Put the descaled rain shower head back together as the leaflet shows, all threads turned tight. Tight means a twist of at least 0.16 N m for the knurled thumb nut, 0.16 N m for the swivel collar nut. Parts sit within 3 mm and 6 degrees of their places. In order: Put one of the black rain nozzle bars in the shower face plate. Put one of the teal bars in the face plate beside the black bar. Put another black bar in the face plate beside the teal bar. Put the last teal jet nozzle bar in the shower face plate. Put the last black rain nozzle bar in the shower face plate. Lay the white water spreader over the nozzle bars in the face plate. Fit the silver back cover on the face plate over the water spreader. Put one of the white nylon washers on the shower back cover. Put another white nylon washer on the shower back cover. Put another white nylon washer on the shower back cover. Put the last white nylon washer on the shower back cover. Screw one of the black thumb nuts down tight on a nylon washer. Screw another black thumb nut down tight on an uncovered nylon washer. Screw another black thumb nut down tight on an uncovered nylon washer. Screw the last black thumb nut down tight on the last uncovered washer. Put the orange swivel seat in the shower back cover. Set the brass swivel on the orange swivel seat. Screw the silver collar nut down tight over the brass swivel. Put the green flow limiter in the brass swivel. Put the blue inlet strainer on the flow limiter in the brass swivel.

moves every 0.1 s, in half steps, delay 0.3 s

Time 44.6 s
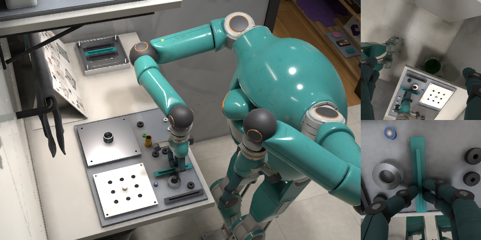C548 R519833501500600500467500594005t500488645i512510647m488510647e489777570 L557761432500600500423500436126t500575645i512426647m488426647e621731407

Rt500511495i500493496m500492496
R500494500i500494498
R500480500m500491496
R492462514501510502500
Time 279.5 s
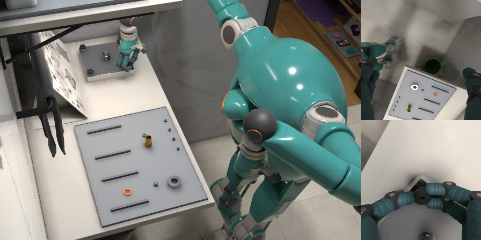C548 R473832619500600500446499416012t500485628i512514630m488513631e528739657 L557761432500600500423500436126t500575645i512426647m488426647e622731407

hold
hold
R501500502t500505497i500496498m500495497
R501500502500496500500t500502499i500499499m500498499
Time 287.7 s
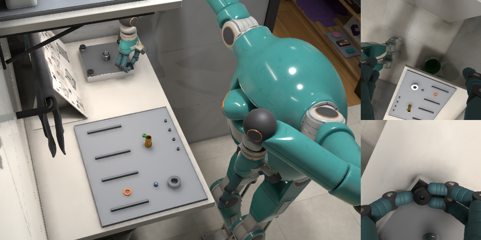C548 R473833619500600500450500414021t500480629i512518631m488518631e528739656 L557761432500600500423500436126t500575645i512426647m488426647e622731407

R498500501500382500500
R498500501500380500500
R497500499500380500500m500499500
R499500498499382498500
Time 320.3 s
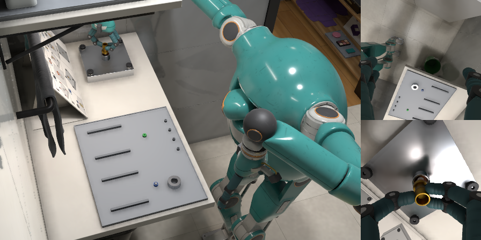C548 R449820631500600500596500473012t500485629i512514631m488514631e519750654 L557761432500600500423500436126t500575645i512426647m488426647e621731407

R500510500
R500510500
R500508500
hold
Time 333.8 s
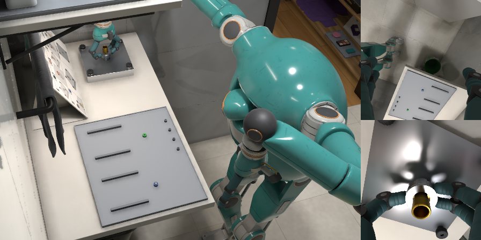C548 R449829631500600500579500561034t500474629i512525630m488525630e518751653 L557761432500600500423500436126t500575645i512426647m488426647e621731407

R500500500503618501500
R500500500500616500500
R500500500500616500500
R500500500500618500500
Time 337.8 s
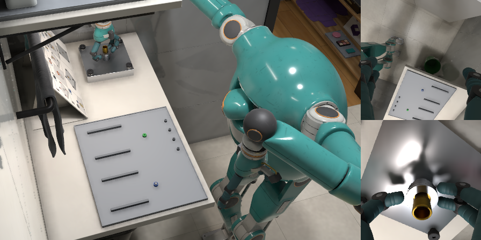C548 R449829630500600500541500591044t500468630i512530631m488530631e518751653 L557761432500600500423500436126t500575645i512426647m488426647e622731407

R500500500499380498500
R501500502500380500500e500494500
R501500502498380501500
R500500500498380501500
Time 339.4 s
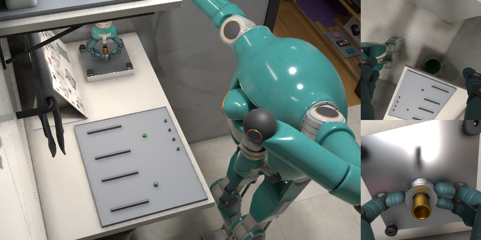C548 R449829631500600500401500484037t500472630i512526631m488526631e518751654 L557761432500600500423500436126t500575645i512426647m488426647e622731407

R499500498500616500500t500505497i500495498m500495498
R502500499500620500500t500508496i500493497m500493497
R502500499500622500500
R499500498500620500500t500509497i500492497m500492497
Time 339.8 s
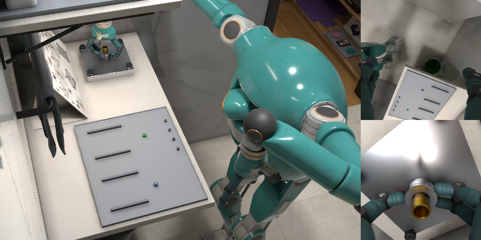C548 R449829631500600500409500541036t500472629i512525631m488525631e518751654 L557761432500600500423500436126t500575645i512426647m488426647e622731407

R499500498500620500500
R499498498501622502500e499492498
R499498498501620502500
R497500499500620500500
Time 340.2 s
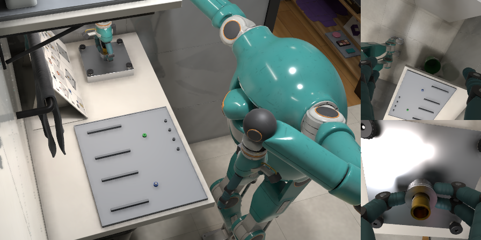C548 R449829631500600500464500593034t500473629i512525630m488524630e518751654 L557761432500600500423500436126t500575645i512426647m488426647e622731407

R498500501500620500500
R498500501500622500500
R498500501501620502500
R498500501501620502500
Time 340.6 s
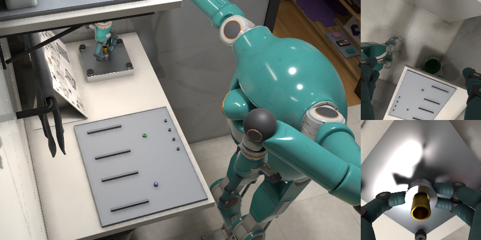C548 R449829631500600500559500581034t500473629i512525631m488525630e518751653 L557761432500600500423500436126t500575645i512426647m488426647e622731407

R498500501500620500500
R498500501500620500500
R499500503500620500500
R499500503500620500500
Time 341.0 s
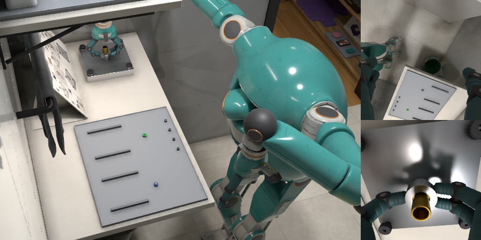C548 R449829631500600500600500505034t500473629i512525631m488525630e518751653 L557761432500600500423500436126t500575645i512426647m488426647e622731407

R499500503502622499500
R501500502502622499500
R501500502501622502500e499490498
R501500502501622502500
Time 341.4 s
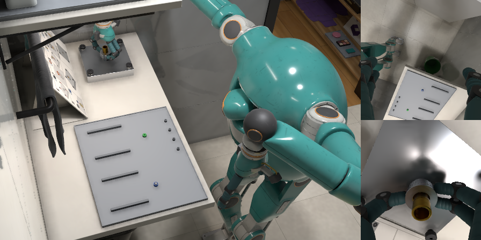C548 R449829631500600500567500426034t500473629i512525631m488525630e517751653 L557761432500600500423500436126t500575645i512426647m488426647e622731407

R501500502500622500500
R501500502500620500500
R501500502502622499500
R503500501502614499500
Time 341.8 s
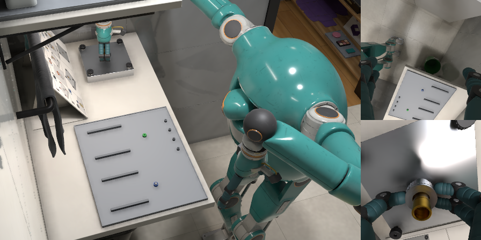C548 R449829631500600500496500400034t500473629i512525631m488525630e518749653 L557761432500600500423500436126t500575645i512426647m488426647e622731407

R501500502500570500500
R501500502500526500500
hold
hold
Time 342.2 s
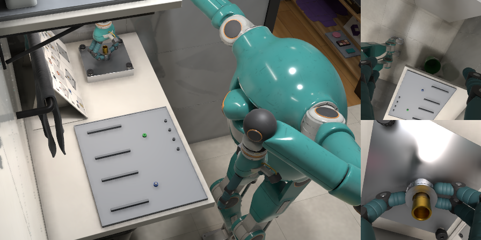C548 R449829631500600500423500436034t500473629i512525631m488525630e518750653 L557761432500600500423500436126t500575645i512426647m488426647e622731407

R501500502500498500500t500506498i500493498m500494498
R503500501500496500500t500502499i500498499m500498499
R503500501502490499500t500499500i500501500m500501500
R501500502502480499500t500498500i500502500m500502500
R500500500500442500500t500496500i500503500m500503500
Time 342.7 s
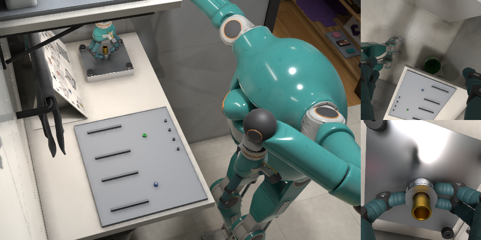C548 R449829631500600500421500439034t500473629i512525631m488525630e518749653 L557761432500600500423500436126t500575645i512426647m488426647e622731407

R500500500499404498500t500496500i500503500m500503500
R500500500499386498500
R500500500498382501500
R497500499498380501500m500501500
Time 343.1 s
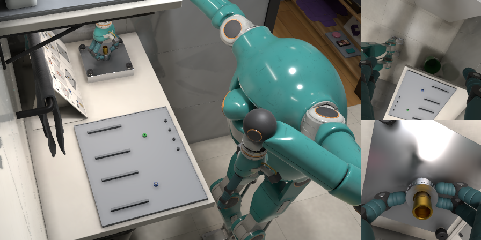C548 R449829631500600500435500424039t500471629i512528631m488527631e518750653 L557761432500600500423500436126t500575645i512426647m488426647e622731407

R497498499500380500500
R499500498499380498500
R499500498499378498500
R497500499500382500500t500501500e499496498
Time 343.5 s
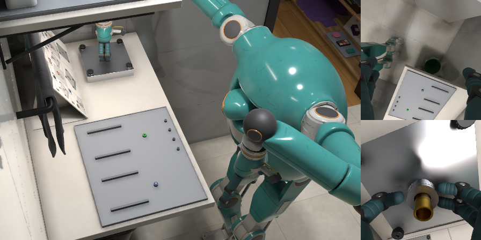C548 R449829631500600500516500401044t500468629i512530631m488529631e518750653 L557761432500600500423500436126t500575645i512426647m488426647e622731407

R500500500500382500500
R500500500500380500500
R500502500500380500500
R499500498500380500500
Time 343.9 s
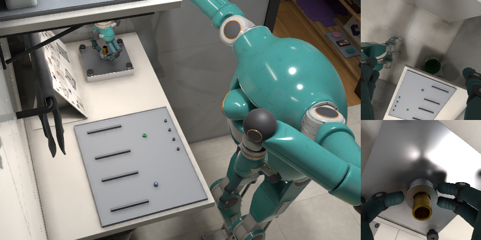C548 R449829631500600500586500450044t500468629i512530631m488530631e517750653 L557761432500600500423500436126t500575645i512426647m488426647e622731407

R501500497500380500500
R502500499499380498500
R500498500499382498500
R500500500500382500500
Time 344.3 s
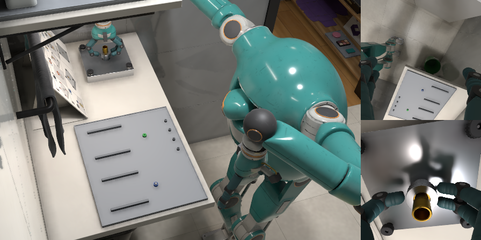C548 R449829631500600500589500545044t500469629i512530631m488530631e518751653 L557761432500600500423500436126t500575645i512426647m488426647e622731407

R500500500500380500500
R502500499500380500500
R502500499499382498500
R503500501499380498500e500494500
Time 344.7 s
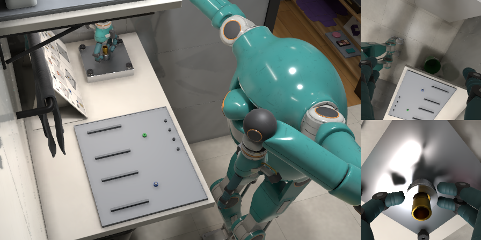C548 R449829631500600500522500598044t500469629i512530631m488530631e518751653 L557761432500600500423500436126t500575645i512426647m488426647e622731407

R501500502499380498500
R501498502498380501500
R503502501500380500500
R500500500500380500500
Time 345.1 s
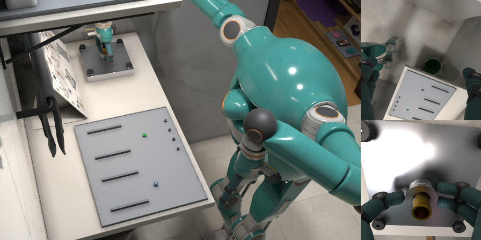C548 R449829631500600500448500586044t500469629i512530631m488530631e518751653 L557761432500600500423500436126t500575645i512426647m488426647e622731407

R498500501499388498500
R501500502499430498500
R500500500500474500500
hold
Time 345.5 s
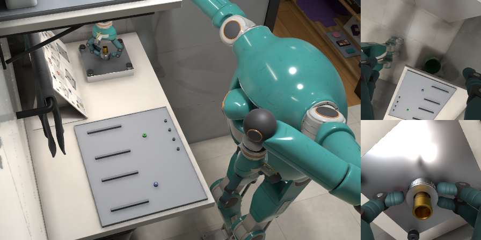C548 R450829631500600500401500514044t500469629i512530631m488530631e518751654 L557761432500600500423500436126t500575645i512426647m488426647e622731407

R500500500500500500500
hold
hold
hold
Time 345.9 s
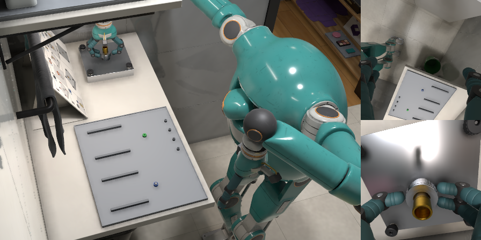C548 R450829631500600500402500482044t500469629i512530631m488530631e518751654 L557761432500600500423500436126t500575645i512426647m488426647e622731407

hold
R500500500500502500500t500506500i500495500m500495500
R499500498500504500500
R499500498500504500500i500495500m500495500
R500500500500512500500t500498500i500499500m500499500
R500500500500552500500t500502498i500496498m500497498
R500500500500596500500t500507497i500493497m500494497
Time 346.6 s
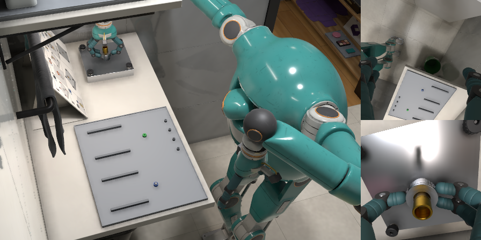C548 R449829631500600500401500484037t500473629i512527631m488527631e518751654 L557761432500600500423500436126t500575645i512426647m488426647e622731407

R499500498501616502500t500511495i500491496m500491496
R499500498501618502500t500510496m500492497
R500500500501620502500t500510496i500491497m500491497
R500500500500620500500
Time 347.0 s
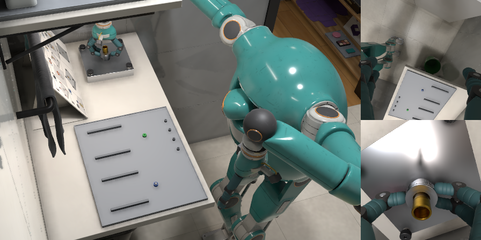C548 R449829631500600500402500521035t500473629i512525630m488525630e518751654 L557761432500600500423500436126t500575645i512426647m488426647e622731407

R500500500500620500500
R500500500500620500500e497494497
R498500501500620500500
R498500501500620500500
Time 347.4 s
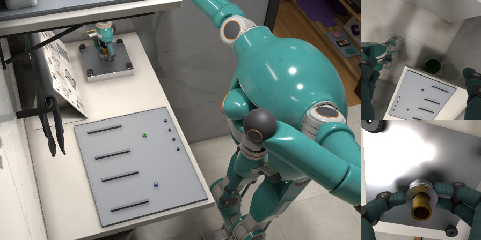C548 R449829631500600500454500589034t500474629i512525630m488525630e518751654 L557761432500600500423500436126t500575645i512426647m488426647e622731407

R498500501501622502500
R498500501501622502500
R498500501500620500500
R498500501500620500500
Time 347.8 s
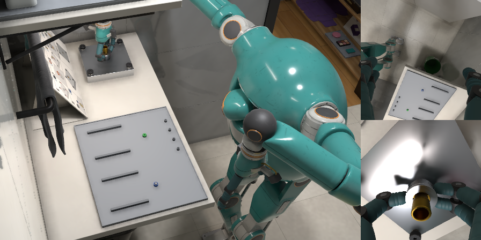C548 R449829631500600500550500587034t500474629i512525630m488525630e518751653 L557761432500600500423500436126t500575645i512426647m488426647e621731407

R498500501500620500500
R499500503500620500500
R501500502500622500500
R501500502503620501500
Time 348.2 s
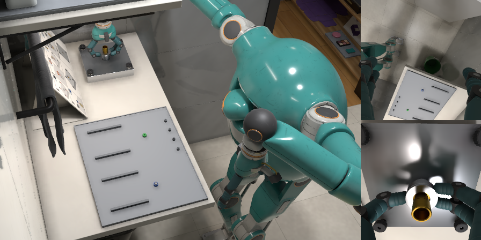C548 R449829631500600500596500527034t500474629i512525631m488525630e517751653 L557761432500600500423500436126t500575645i512426647m488426647e621731407

R501500502502620499500
R501500502500622500500
R500500500501620502500e499492498
R500500500501618502500
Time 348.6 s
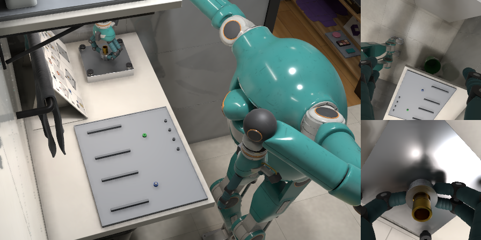C548 R449830631500600500582500443034t500474629i512525631m488525630e518751653 L557761432500600500423500436126t500575645i512426647m488426647e621731407

R500500500500620500500
R501500502500620500500
R500500500500620500500
R500500500500612500500
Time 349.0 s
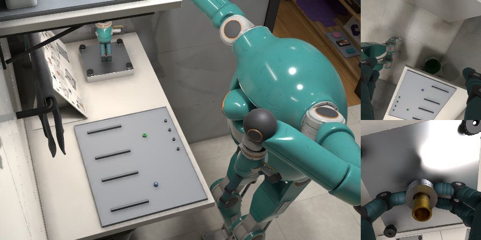C548 R449830631500600500507500400034t500474629i512525631m488525630e518750653 L557761432500600500423500436126t500575645i512426647m488426647e621731407

R500500500500572500500
R500500500502528499500
hold
R500500500500500500500
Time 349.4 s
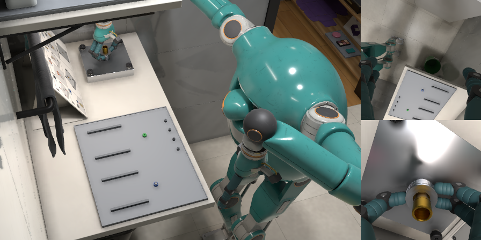C548 R449830631500600499424500435034t500474629i512525631m488525630e518750653 L557761432500600500423500436126t500575645i512426647m488426647e621731407

hold
hold
R500500500500498500500t500508497i500493497m500493498
R500500500500496500500t500503499i500497499m500498499
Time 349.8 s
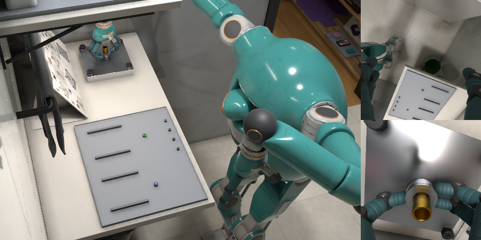C548 R449830631500600500421500439034t500474629i512525631m488525630e518750653 L557761432500600500423500436126t500575645i512426647m488426647e621731407

R500500500500494500500t500499500i500501500m500501500
R500500500502494499500t500498500i500502500m500502500
R500500500502492499500t500497500i500503500m500503500
R500500500499482498500t500496500i500503500m500504500
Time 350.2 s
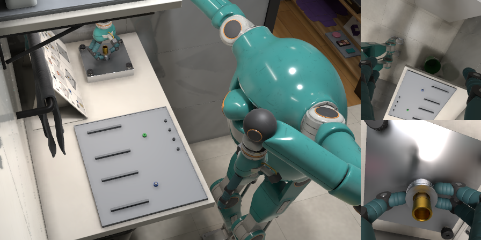C548 R449830631500600500422499438035t500473629i512525631m488525630e518750653 L557761432500600500423500436126t500575645i512426647m488426647e621731407

R500500500499448498500t500497500i500503500m500503500
R500502500500412500500
R498502501500394500500
R498500501499392498500
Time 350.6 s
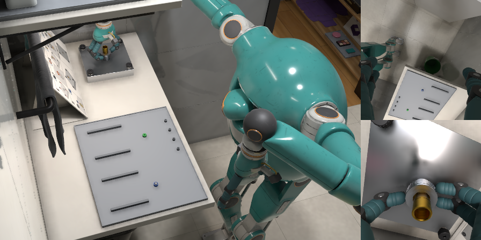C548 R449829631500600500427500432041t500470629i512528631m488528630e518750653 L557761432500600500423500436126t500575645i512426647m488426647e621731407

R498500501499390498500
R500500500498390501500
R500500500500392500500
R499498498500390500500e499494498
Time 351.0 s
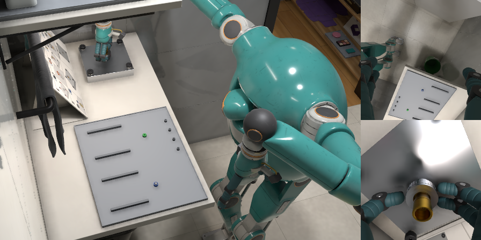C548 R449830631500600500489500401044t500469629i512530631m488530630e517750653 L557761432500600500423500436126t500575645i512426647m488426647e621731407

R497500499499390498500
R497498499500390500500
R500502500500392500500
R500500500500390500500
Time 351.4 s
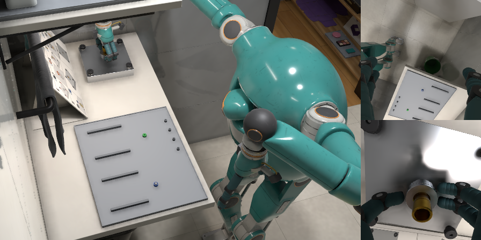C548 R449830631500600500572500431044t500469629i512530631m488530630e517750653 L557761432500600500423500436126t500575645i512426647m488426647e622731407

R500500500499390498500
R501500497499392498500
R502500499500392500500
R500500500500390500500
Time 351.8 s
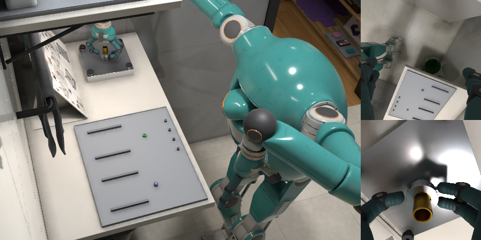C548 R449830631500600500600500504044t500469629i512530631m488530630e517751653 L557761432500600500423500436126t500575645i512426647m488426647e622731407

R500500500500390500500
R502500499499400498500
R500500500500436500500
R500500500500476500500
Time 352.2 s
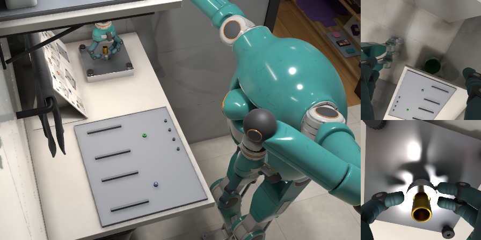C548 R449830631500600500573500568044t500469629i512530631m488530630e517751653 L557761432500600500423500436126t500575645i512426647m488426647e622731407

R500500500
hold
Rt500506501i500496500m500496500
R500500500500502500500t500507501i500495500m500495500
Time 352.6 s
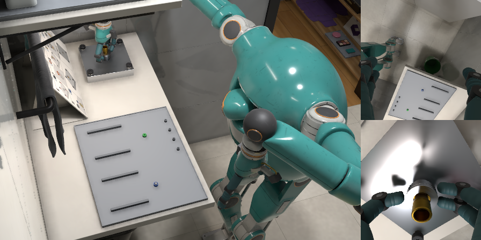C548 R449830631500600500533500594044t500469629i512530631m488530630e517751653 L557761432500600500423500436126t500575645i512426647m488426647e622731407

R502500499498504501500i500495500m500495500
R502500499498506501500t500499500i500495500m500498500
R503500501500510500500t500500498i500498499m500498499
R500500500500538500500t500506497i500495498m500495498
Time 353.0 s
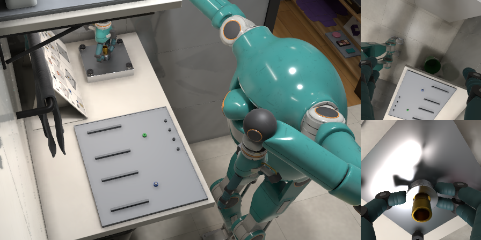C548 R449830630500600500534500594036t500473630i512527631m488527631e518751653 L557761432500600500423500436126t500575645i512426647m488426647e622731407

R500500500500568500500t500511495i500493496m500492497
R500500500500582500500t500507497i500495497m500495498
R500500500500582500500t500507498i500493498m500494499
R500500500500572500500t500508497
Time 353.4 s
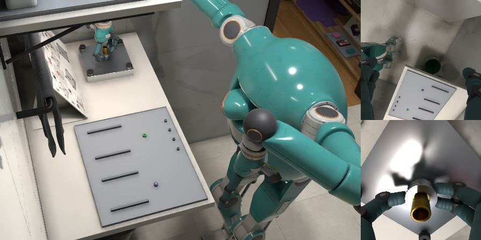C548 R449830631500600499558500581034t500474629i512525630m488525630e518751653 L557761432500600500423500436126t500575645i512426647m488426647e622731407

R500500500502558499500m500494498
R500500500502552499500e499490496
R501500502501550502500i500493497
R501500502501550502500m500493498
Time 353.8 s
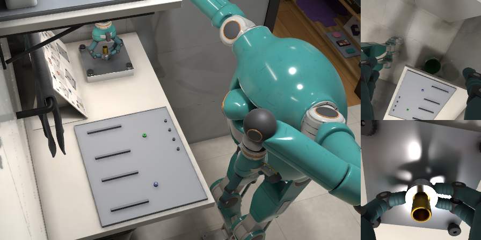C548 R449830631500600499589500545034t500474629i512525631m488525630e518751653 L557761432500600500423500436126t500575645i512426647m488426647e622731407

R501500502500550500500t500509497i500492497
R501500502500550500500
R501500502500550500500t500509496m500493497
R501500502500550500500t500510496i500491497m500492497
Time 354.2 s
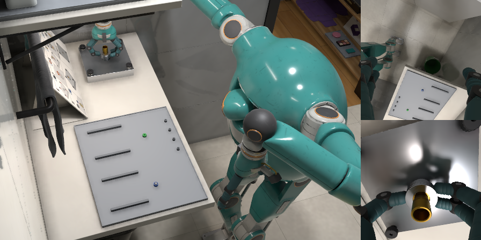C548 R449830631500600500600500509034t500474629i512525631m488525630e517750653 L557761432500600500423500436126t500575645i512426647m488426647e621731407

R501500502500550500500
R501500502501550502500
R501500502501552502500i500491496
R500500500500552500500
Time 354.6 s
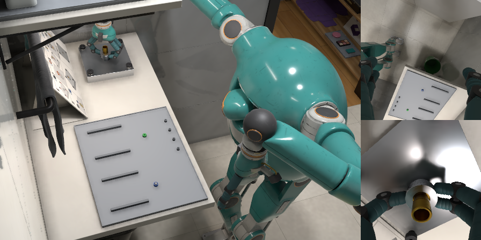C548 R449830631500600500596500473034t500474629i512525631m488525630e517750653 L557761432500600500423500436126t500575645i512426647m488426647e622731407

R500500500500548500500
R500500500500486500500
hold
hold
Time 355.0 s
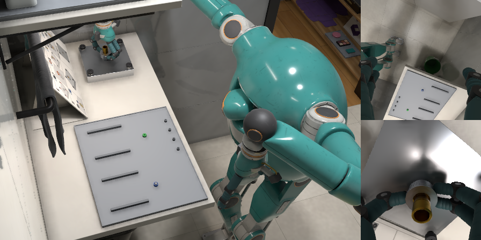C548 R449830631500600500580500440034t500474629i512524631m488525630e517750653 L557761432500600500423500436126t500575645i512426647m488426647e622731407

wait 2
Rt500506498i500495498m500494498
R500500500500496500500t500501500i500499500m500499500
Rt500499500i500501500m500501500
R500498500t500497500i500503500m500503500
